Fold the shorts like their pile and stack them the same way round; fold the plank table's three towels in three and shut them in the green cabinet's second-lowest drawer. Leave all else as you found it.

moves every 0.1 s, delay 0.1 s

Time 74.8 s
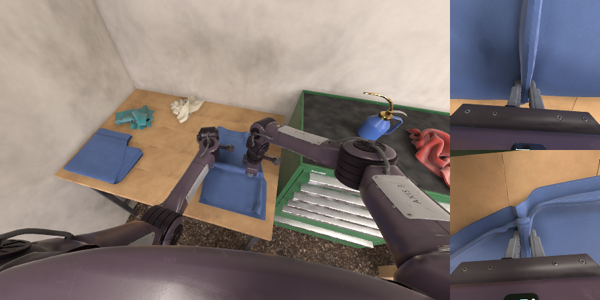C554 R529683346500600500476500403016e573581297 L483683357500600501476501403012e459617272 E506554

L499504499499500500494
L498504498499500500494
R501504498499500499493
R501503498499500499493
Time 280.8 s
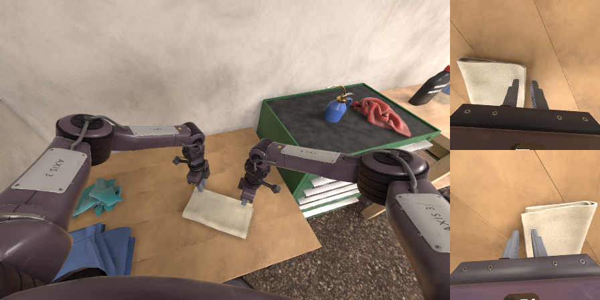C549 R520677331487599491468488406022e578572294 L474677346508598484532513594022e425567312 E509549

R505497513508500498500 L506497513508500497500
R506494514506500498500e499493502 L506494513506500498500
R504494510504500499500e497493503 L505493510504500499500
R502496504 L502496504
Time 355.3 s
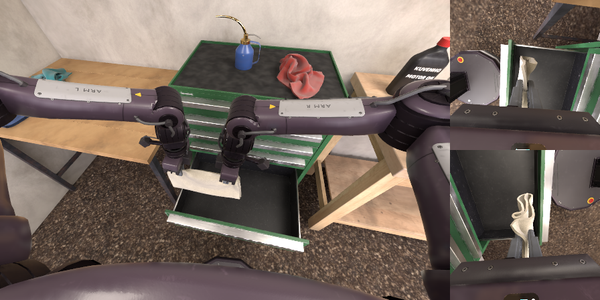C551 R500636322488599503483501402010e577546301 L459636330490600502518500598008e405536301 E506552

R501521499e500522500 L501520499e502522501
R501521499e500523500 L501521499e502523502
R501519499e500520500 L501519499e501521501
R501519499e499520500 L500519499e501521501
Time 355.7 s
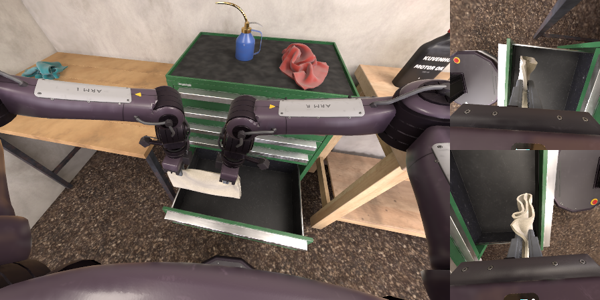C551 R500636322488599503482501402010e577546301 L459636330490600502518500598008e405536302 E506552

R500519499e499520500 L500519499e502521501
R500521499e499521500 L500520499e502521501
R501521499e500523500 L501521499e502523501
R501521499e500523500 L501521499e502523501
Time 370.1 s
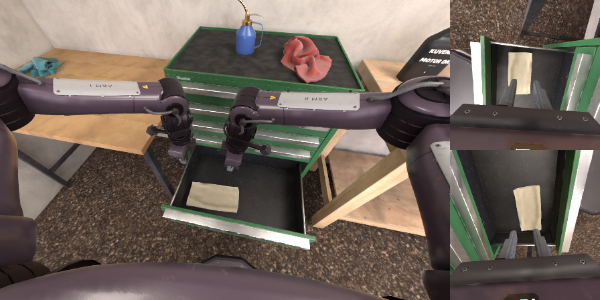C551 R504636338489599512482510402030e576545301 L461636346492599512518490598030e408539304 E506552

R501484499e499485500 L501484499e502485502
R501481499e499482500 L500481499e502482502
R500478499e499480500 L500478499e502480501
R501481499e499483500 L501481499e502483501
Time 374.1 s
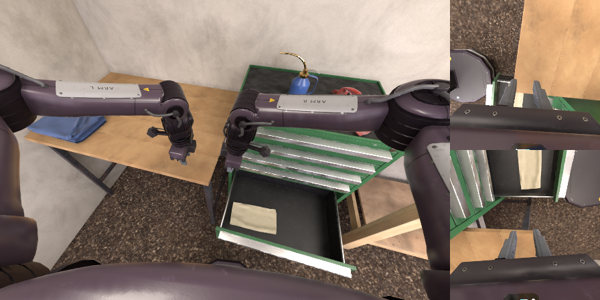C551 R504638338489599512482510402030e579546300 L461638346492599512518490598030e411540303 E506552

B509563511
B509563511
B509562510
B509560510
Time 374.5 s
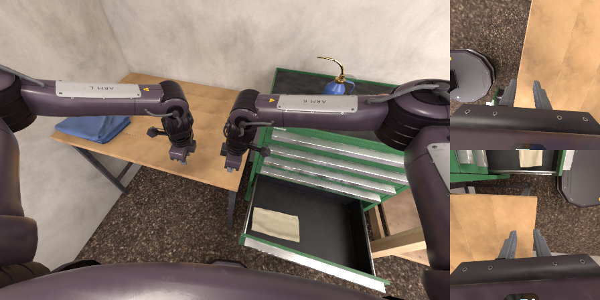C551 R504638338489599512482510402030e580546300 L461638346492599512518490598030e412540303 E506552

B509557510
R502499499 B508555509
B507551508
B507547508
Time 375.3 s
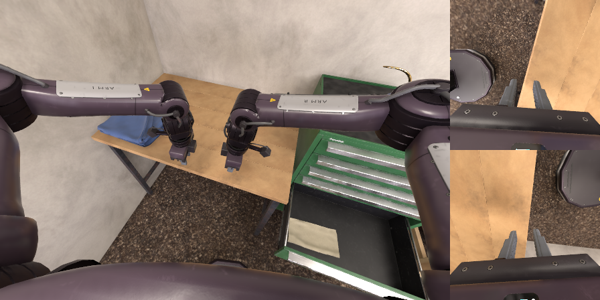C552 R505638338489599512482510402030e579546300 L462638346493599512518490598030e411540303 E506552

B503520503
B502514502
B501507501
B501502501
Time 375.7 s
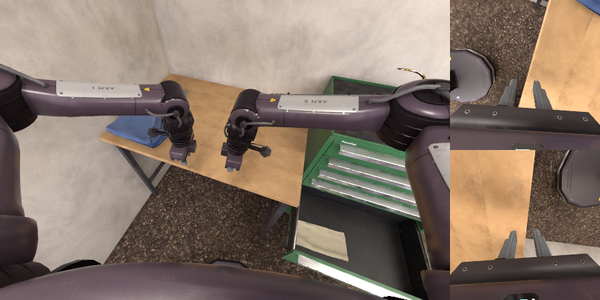C552 R505638338489599512482510402030e577546301 L462638346493599512518490598030e409540304 E506552

B504501503
B510503506
B516504509
B521506512
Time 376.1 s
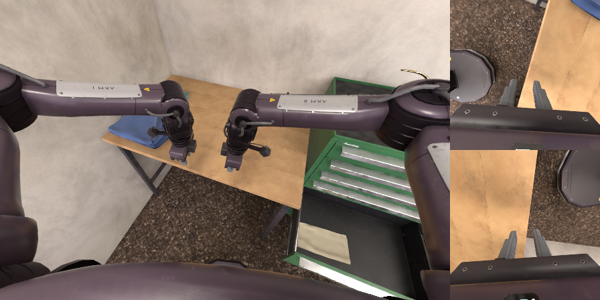C551 R504638339489599512482510402030e575546301 L461638347492599512518490598030e408540305 E506552

B525508514
B530509516
B534510519
B537511521
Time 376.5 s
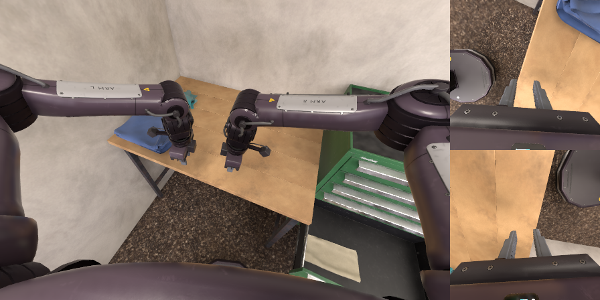C551 R504638339489599512482510402030e577546299 L461638346492599512518490598030e409540303 E506552

B540513523
B543514524
B545514525
B546514526
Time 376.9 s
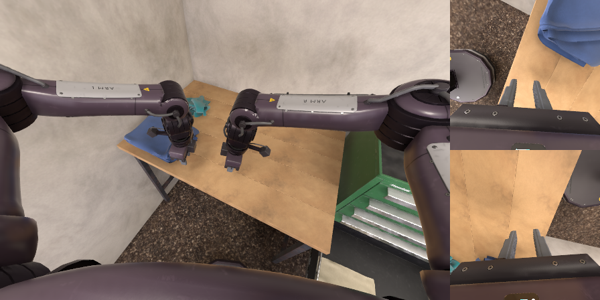C551 R504638338489599512482510402030e577546298 L461638346492599512518490598030e409540302 E506552

B547515527
B548515528
B548515528
B547514527
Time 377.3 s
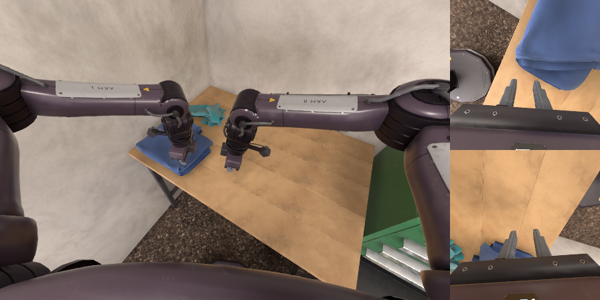C551 R504638338489599512482510402030e577546298 L461638346492599512518490598030e409540302 E506552

B545514525
B543514524
B541513523
B539512522
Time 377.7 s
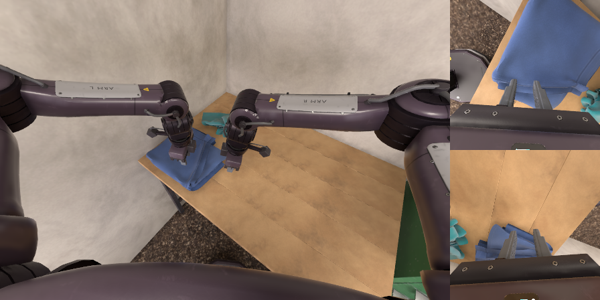C552 R504638338489599512482510402030e577546298 L461638346492599512518490598030e409540302 E506552

B535511520
B531509518
B526508515
B522506512
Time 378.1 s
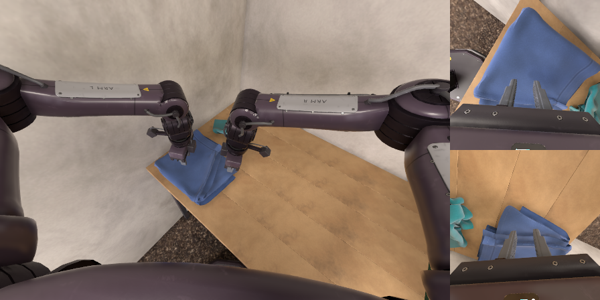C552 R504638338489599512482510402030e577546298 L461638345492599511518490598030e409540302 E506552

B517505509
B512504507
B507502504
hold
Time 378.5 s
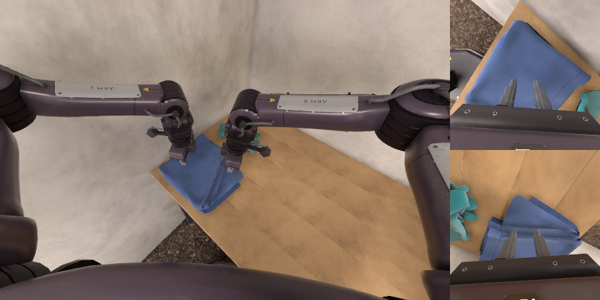C552 R504638338489599512482510402030e576546300 L461638345492599512518490598030e408540303 E506552

hold
hold
hold
hold
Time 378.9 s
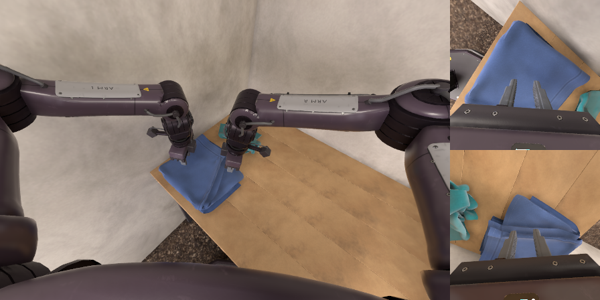C551 R504638338489599512482510402030e576546301 L461638346492599512518490598030e408540304 E506552

R504501505501503501510
R508501509502506502500
R512502513502508504500
R515503518503511505500
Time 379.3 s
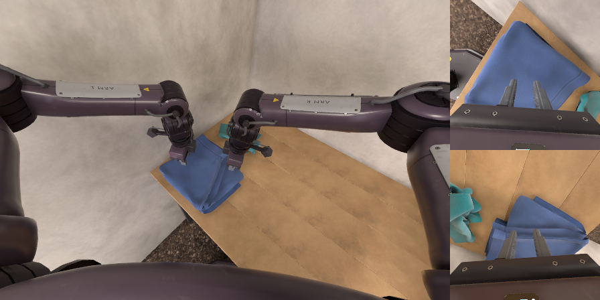C551 R506639341488598514476511403030e578547301 L461638346492599512518490598030e408540304 E506552

R518503522504513505500
R519504524504514506500
R519504526504515507500
R520504526504515506500
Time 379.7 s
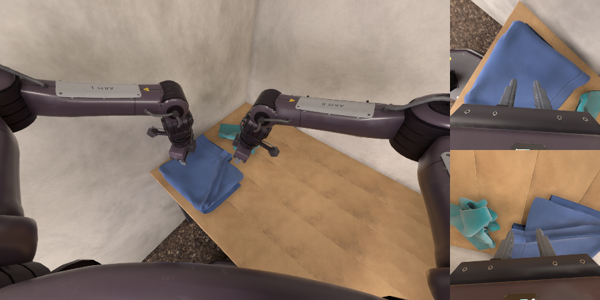C551 R514641352483596522456513411040e584550298 L461638346492599512518490598030e408540304 E506552

R520504525504515506500e509506496
R520504525504515506500
R520504526504515506500
R520504526504515506500
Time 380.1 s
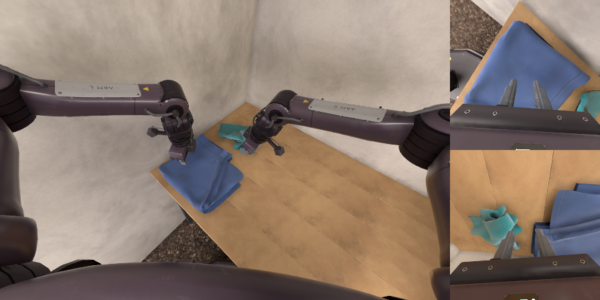C551 R522642364481593532436512424040e589553296 L461638346492599512518490598030e408540304 E506552

R520504526505515507500
R521504525505515507500
R521504525504515506500
R520504525504515506500
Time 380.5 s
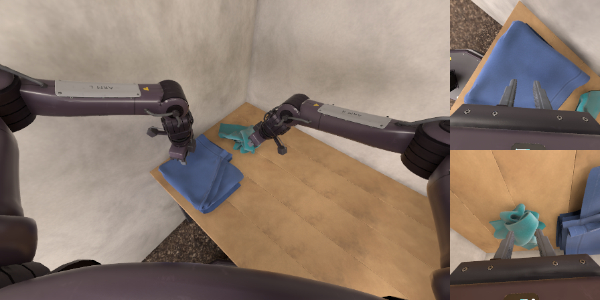C551 R531645376480589542419509442040e593558294 L461638346492599512518490598030e408540304 E506552

R520504525505515506500e498508500
R520504525504515506500
R518503523504513505500
R516503519504511505500
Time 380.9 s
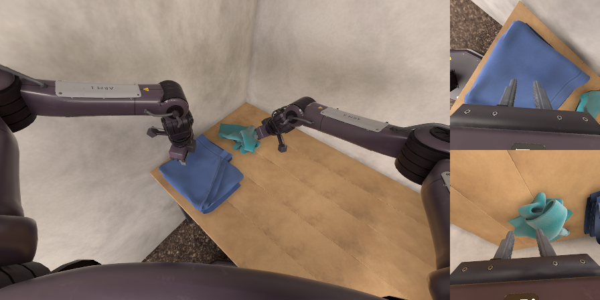C551 R540647388483584551407504463040e593562294 L461638346492599512518490598030e408540304 E506552

R513501515503509504500
R510501510502507503500
R504500505501504501500
R501499500
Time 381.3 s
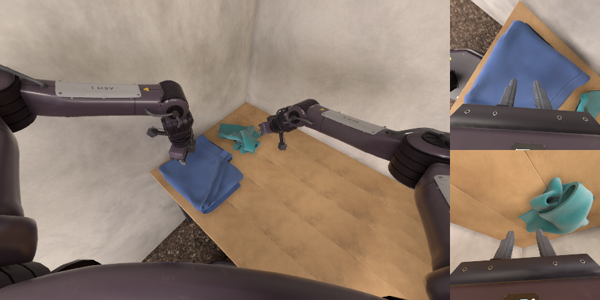C552 R545648394485582556403500475040e592565293 L461638346492599512518490598030e407540304 E506552

hold
hold
R499504510500499500500
R497509522
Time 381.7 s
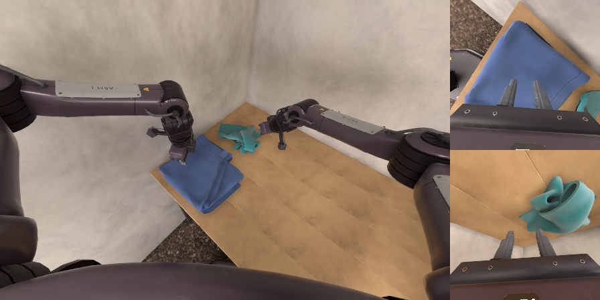C551 R545648395486582556403500475040e591565294 L461638346492599512518490598030e408540304 E506552

R496514525499498500500
R496517522499498500500
R496521516500498500500
R496523509
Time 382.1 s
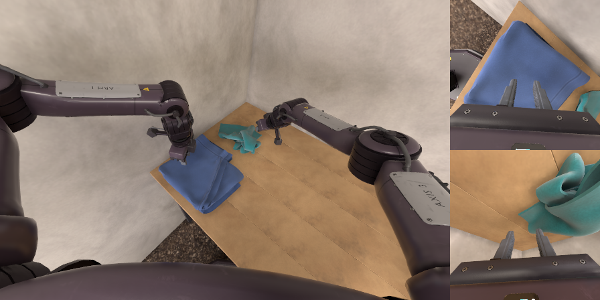C552 R543656406484582554404499472040e576570299 L461638346492599512518490598030e408540303 E506552

R498520501500500500500e445519500
R499512498e454516497
R500506499501500499500e471514495
R499506498e489512495
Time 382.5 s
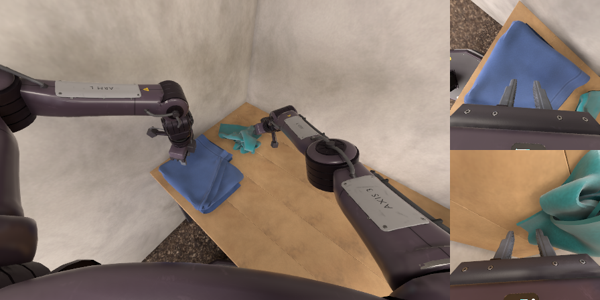C552 R542664409483582554404499471040e555577299 L461638346492599512518490598030e408540303 E506552

R499505494500500500500e499507497
Re500504498
hold
hold
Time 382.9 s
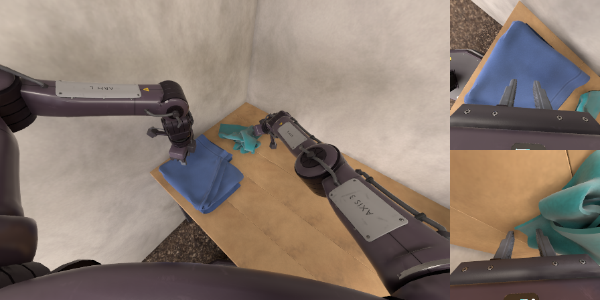C552 R541667409483582554404500471040e552581298 L461638346492599512518490598030e408540303 E506552

hold
hold
R501498496
hold
R500499496
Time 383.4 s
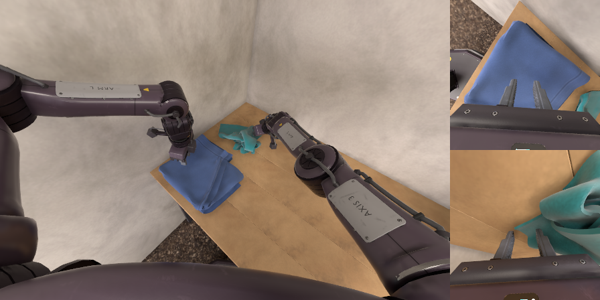C552 R542667409484582554404500471040e552581298 L461638346492599512518490598030e408540304 E506552

R500499496
hold
hold
R500498494
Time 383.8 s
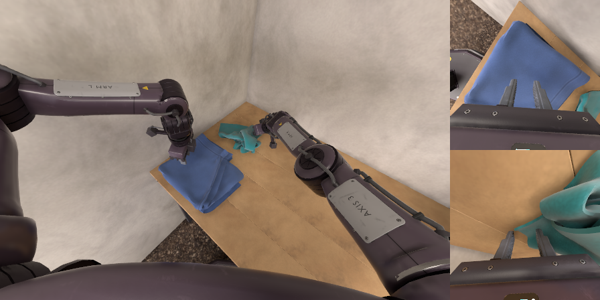C552 R541666409483582554404500471040e552581298 L461637346492599512518490598030e408540303 E506552

hold
hold
R501498495
hold
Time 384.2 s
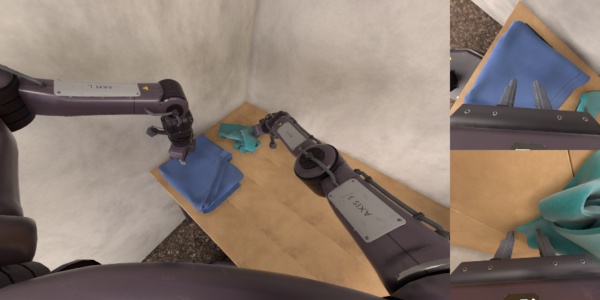C552 R541666409483582554404500471040e552581298 L461637346492599512518490598030e408540303 E506552

hold
R508504489500501500500e516493503
R506501486e531485506
R502497488499499500500e523489503
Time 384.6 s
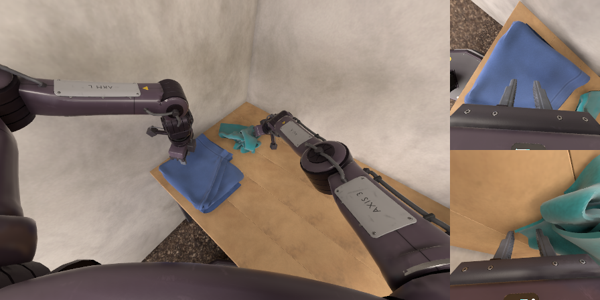C551 R543667408484582555404500472040e555579299 L461637346492599512518490598030e408540304 E506552

R500497493e505498500
R500497496e496501500
Re495503499
hold
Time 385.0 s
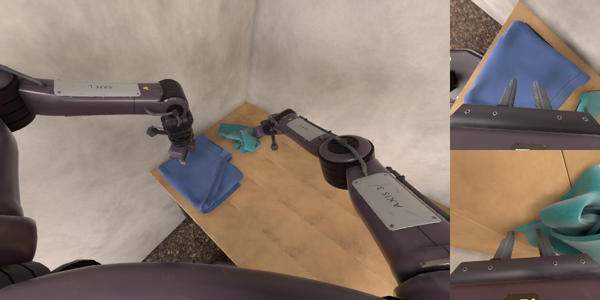C552 R542666406483582554404499471040e562575300 L461637346492599512518490598030e408540303 E506552

hold
hold
hold
hold
R500500497
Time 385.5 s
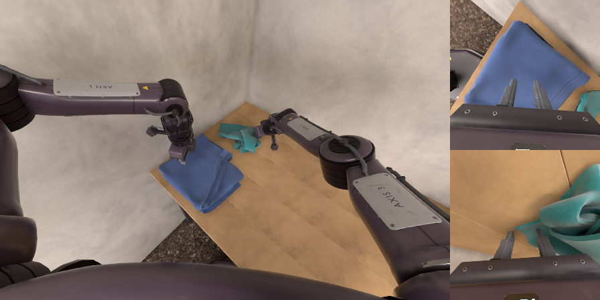C552 R542666406483582554404499471040e562575300 L461637346492599512518490598030e407540303 E506552

R500501498
R500502498
R500502497
R499502496
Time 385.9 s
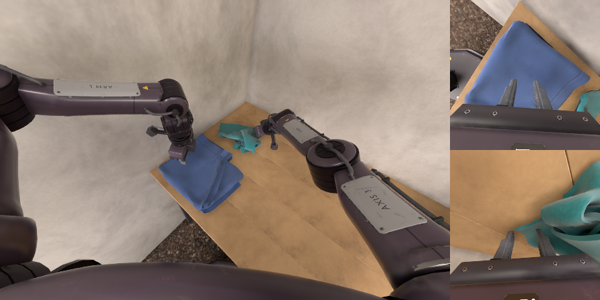C551 R542666408483582554404499471040e557578299 L461637346492599512518490598030e408540304 E506552

hold
R500502495
hold
hold
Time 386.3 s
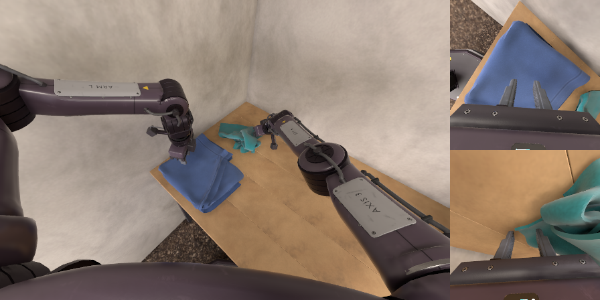C551 R542667408483582554404499471040e553580299 L461637346492599512518490598030e408540304 E506552

hold
hold
R500502495500500499497
hold
hold
